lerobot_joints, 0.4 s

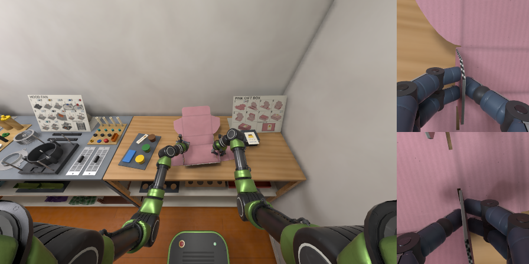R joints -2 20 83 40 -94 94, 612 -135 53, 12 0 -99, 2 -100 0, 0, tips 0 -5 144, 12 8 145, -12 10 145. L joints -6 8 88 46 -51 62, 695 109 77, 80 2 -60, 2 -100 0, 0, tips 0 6 145, 12 -8 145, -12 -8 146. Torso joints 654. Base. Head 0 48. Camera 110 0 839, 67 0 -74, 0 -100 0
{"right_j1.pos": -1.8, "right_j2.pos": 20.0, "right_j3.pos": 82.7, "right_j4.pos": 39.8, "right_j5.pos": -94.0, "right_j6.pos": 94.4, "right_grip.pos": 0, "right_thumb_x.pos": 0.0, "right_thumb_y.pos": -4.6, "right_thumb_z.pos": 143.9, "right_index_x.pos": 11.5, "right_index_y.pos": 8.0, "right_index_z.pos": 145.4, "right_middle_x.pos": -11.5, "right_middle_y.pos": 9.5, "right_middle_z.pos": 145.4, "left_j1.pos": -6.0, "left_j2.pos": 8.5, "left_j3.pos": 88.1, "left_j4.pos": 46.0, "left_j5.pos": -50.9, "left_j6.pos": 62.2, "left_grip.pos": 0, "left_thumb_x.pos": 0.0, "left_thumb_y.pos": 5.5, "left_thumb_z.pos": 144.7, "left_index_x.pos": 11.5, "left_index_y.pos": -8.4, "left_index_z.pos": 145.0, "left_middle_x.pos": -11.5, "left_middle_y.pos": -7.9, "left_middle_z.pos": 145.5, "t1.pos": 654.1, "forward.pos": 0.0, "left.pos": 0.0, "turn_left.pos": 0.0, "pan.pos": 0.0, "tilt.pos": 48.0}

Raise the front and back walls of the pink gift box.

{"right_j1.pos": -0.4, "right_j2.pos": 24.2, "right_j3.pos": 74.3, "right_j4.pos": 40.0, "right_j5.pos": -95.0, "right_j6.pos": 93.5, "right_grip.pos": 0, "right_thumb_x.pos": 0.0, "right_thumb_y.pos": 20.7, "right_thumb_z.pos": 127.5, "right_index_x.pos": 11.5, "right_index_y.pos": -12.3, "right_index_z.pos": 135.3, "right_middle_x.pos": -11.5, "right_middle_y.pos": -13.9, "right_middle_z.pos": 133.4, "left_j1.pos": -8.0, "left_j2.pos": 6.3, "left_j3.pos": 88.2, "left_j4.pos": 45.6, "left_j5.pos": -48.8, "left_j6.pos": 62.5, "left_grip.pos": 0, "left_thumb_x.pos": 0.0, "left_thumb_y.pos": -21.2, "left_thumb_z.pos": 127.4, "left_index_x.pos": 11.5, "left_index_y.pos": 13.5, "left_index_z.pos": 134.8, "left_middle_x.pos": -11.5, "left_middle_y.pos": 12.9, "left_middle_z.pos": 134.8, "t1.pos": 652.7, "forward.pos": -0.2, "left.pos": 0.0, "turn_left.pos": 0.0, "pan.pos": 0.2, "tilt.pos": 48.0}
